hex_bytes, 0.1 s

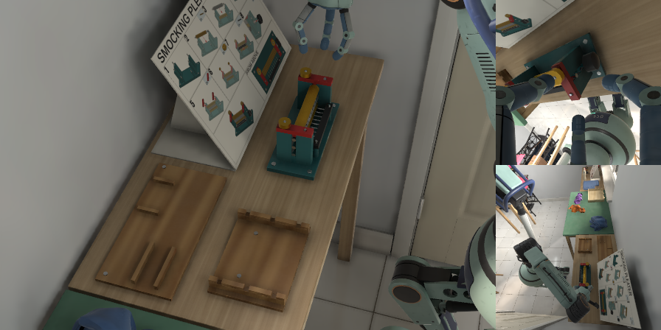R 120 911 1175, -16 92 -37, 94 25 22, 62, tips 0 -39 147, 34 20 147, -34 20 147. Base. Camera 1051, -3 73 68, 100 4 0

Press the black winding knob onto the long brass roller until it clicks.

7E67FE7B67DC8CA7AB8FF800800800800800800800800800800800800
